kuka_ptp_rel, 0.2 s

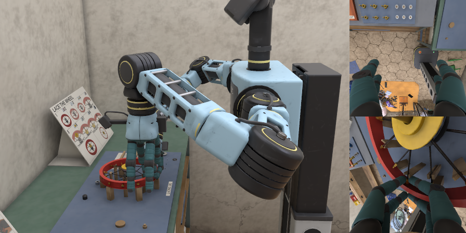R joints 90 64 -120 117 -73 36 -41, 394 -136 87, 4 59 -81, -24 -78 -58, 3, tips 19 -10 131, 19 9 131, -19 8 130, -19 -7 130. L joints 97 88 -69 127 -72 111 -47, 331 340 334, 0 0 -100, 0 -100 0, 112, tips 19 66 131, 19 -66 131, -19 -66 131, -19 66 131. Torso joints 753. Base. Camera 202 1058 683, 8 -95 -30, -100 -8 -2

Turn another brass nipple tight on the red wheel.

R: PTP_REL {A1 4.32, A2 -4.84, A3 -2.59, A4 -0.92, A5 -2.01, A6 4.17, A7 9.59}
R: GRIP(0.8)
L: PTP_REL {A1 -0.04, A2 0.04, A3 -0.03, A4 0.06, A5 -0.04, A6 -0.07, A7 0.00}
